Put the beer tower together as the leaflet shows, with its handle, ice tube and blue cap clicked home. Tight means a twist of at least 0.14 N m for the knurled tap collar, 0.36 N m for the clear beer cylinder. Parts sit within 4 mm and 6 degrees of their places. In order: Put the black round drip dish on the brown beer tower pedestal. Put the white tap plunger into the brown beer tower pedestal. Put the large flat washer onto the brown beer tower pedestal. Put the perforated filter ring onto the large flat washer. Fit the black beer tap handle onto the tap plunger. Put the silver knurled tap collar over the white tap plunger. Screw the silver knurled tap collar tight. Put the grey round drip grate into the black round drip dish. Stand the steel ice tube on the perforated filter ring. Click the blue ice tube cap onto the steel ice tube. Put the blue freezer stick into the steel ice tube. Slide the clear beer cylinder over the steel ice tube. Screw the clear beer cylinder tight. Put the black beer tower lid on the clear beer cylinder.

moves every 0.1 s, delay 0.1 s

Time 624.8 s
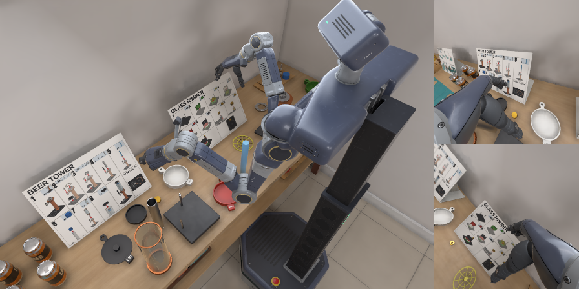C549 R514694512500600500409500542096t515488623i521606624m504606625r487607622l472604602e559697455 L444724427496594535600502508096t515512623i524395624m506394625r490460566l478461560e527732400

L490495479494496500500e485494482
L492496478494496500500e487495482
L493498479494496499500e489495482
L495499479494496499500e491494483
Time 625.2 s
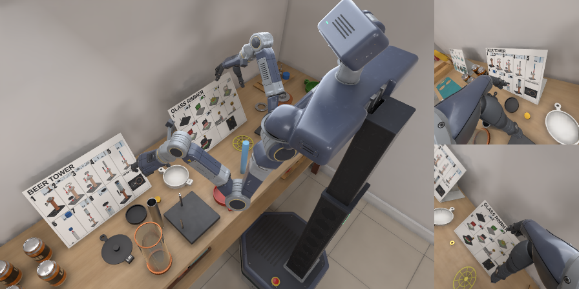C549 R514694512500600500409500542096t515488623i521606624m504606625r487607622l472604602e559698455 L439722417494596526599502514096t515512623i524395624m506394625r490460566l478461560e521730392

L496499480494497499500e493495484
L498500482494497499500e494495485
L499501484495497499500e496496487
L500501487496497499500e497496490
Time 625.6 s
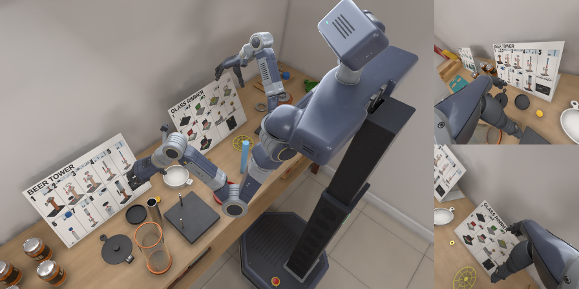C549 R514694512500600500409500542096t515488623i521606624m504606625r487607622l472604602e559697455 L437723408495599517598502519096t515512623i524395624m506394625r490460566l478461560e517728385

L500500490e497497492
L501499493499499499500e498498495
hold
L501499499499500500500
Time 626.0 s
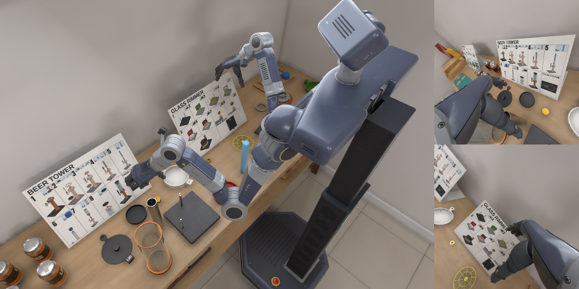C549 R514694512500600500409500542096t515488623i521606624m504606625r487607622l472604602e559697455 L436723404496599513598501521096t515512623i524395624m506394625r490460566l478461560e517727382

hold
hold
L497507502500498500500
L491517503499496500500
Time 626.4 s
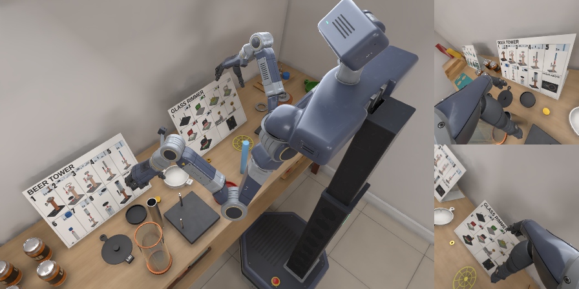C549 R514694512500600500409500542096t515488623i521606624m504606625r487607622l472604602e559697455 L436724404496599513598501521096t515512623i524395624m506394625r490460566l478461560e517726381

L485527504498493500500
L480535506497491499500
L477540507496490499500
L475542506495489499500
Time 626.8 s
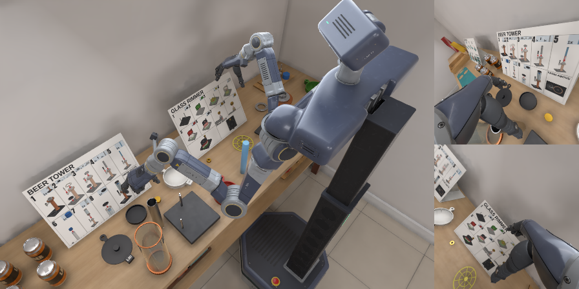C549 R514694512500600500409500542096t515488623i521606624m504606625r487607622l472604602e559697455 L428737406497600509595500532096t515512623i524395624m506394625r490460566l478461560e517727384

L476544505495488499500e488495505
L478546503496488499500
L481547500498488499500
L483547498498488500500
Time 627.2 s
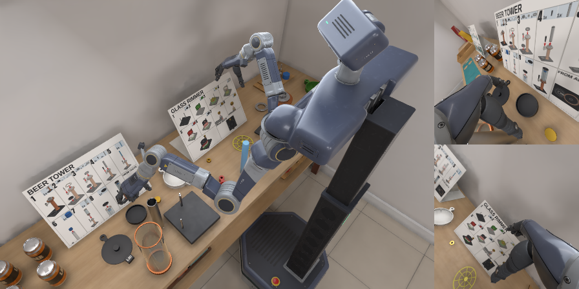C549 R514694512500600500409500542096t515488623i521606624m504606625r487607622l472604602e559697455 L417758408499600502588500548096t515512623i524395624m506394625r490460566l478461560e512725387

L486543497498489500500
L491537498499492500500
L495527498500494501500
L497517499
